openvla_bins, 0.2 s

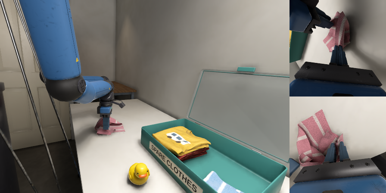R -215 167 760, -6 97 23, 9 23 -97, 16. L -230 103 870, 24 92 -30, -71 38 59, 2. Base. Camera 1169, 6 -97 -22

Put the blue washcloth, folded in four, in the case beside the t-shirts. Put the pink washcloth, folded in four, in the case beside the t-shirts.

128 128 128 128 128 128 82 128 128 128 128 128 128 10 128 128 128
